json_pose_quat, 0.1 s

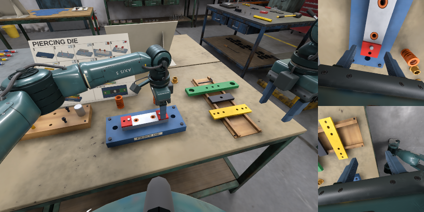R 407 -330 197, -1 0 -100, -96 -27 1, 68. L 514 -6 88, 2 -4 -100, 97 25 1, 68. Base. Head 0 43. Camera 112 0 480, 73 0 -68, 0 -100 0
{"right": {"position": [0.407, -0.330, 0.197], "rotation": [0.004, 0.796, -0.606, -0.004], "gripper": 0.068}, "left": {"position": [0.514, -0.006, 0.088], "rotation": [0.019, 0.612, 0.791, -0.009], "gripper": 0.068}, "base": [0.000, 0.000, 0.000], "head": [-0.001, 0.752]}

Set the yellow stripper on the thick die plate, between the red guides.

{"right": {"position": [0.448, -0.327, 0.160], "rotation": [0.004, 0.793, -0.609, -0.003]}, "left": {"position": [0.499, 0.035, 0.117], "rotation": [0.015, 0.637, 0.771, -0.006]}}
